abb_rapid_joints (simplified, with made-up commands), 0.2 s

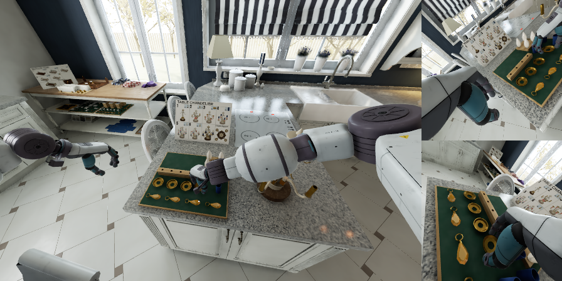R joints 99 17 -121 113 34 -44 76, 516 164 58, 0 1 -100, 66 75 1, 51, tips 21 21 153, 30 93 155, 5 93 155. L joints 121 112 -117 122 82 -51 -4, 427 559 202, 0 0 -100, -96 26 1, 34, tips 21 -31 153, 30 -85 155, 6 -85 155. Torso joints 556. Base. Head 13 40. Camera 129 18 696, 75 17 -64, 22 -98 0
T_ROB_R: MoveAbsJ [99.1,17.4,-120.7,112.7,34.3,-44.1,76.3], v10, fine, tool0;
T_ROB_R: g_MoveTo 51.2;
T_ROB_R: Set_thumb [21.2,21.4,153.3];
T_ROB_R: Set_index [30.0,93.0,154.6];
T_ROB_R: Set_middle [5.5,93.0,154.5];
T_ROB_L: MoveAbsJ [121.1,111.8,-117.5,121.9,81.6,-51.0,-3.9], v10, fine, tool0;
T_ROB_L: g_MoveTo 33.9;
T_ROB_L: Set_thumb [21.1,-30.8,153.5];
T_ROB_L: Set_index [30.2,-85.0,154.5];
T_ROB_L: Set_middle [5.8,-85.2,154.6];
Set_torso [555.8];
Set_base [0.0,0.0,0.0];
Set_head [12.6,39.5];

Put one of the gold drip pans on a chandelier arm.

T_ROB_R: MoveAbsJ [100.8,17.9,-120.2,113.9,36.3,-44.3,75.6], v40, fine, tool0;
T_ROB_R: g_MoveTo 36.3;
T_ROB_R: Set_thumb [22.2,28.8,153.0];
T_ROB_R: Set_index [29.8,88.4,154.5];
T_ROB_R: Set_middle [5.5,91.7,153.8];
T_ROB_L: MoveAbsJ [121.1,111.8,-117.4,121.9,81.6,-51.0,-3.9], v10, fine, tool0;
T_ROB_L: g_MoveTo 34.4;
T_ROB_L: Set_thumb [21.2,-30.8,153.5];
T_ROB_L: Set_index [30.1,-84.5,154.6];
T_ROB_L: Set_middle [5.9,-85.7,154.7];
Set_base [-0.1,0.1,0.0];
Set_head [12.4,39.5];
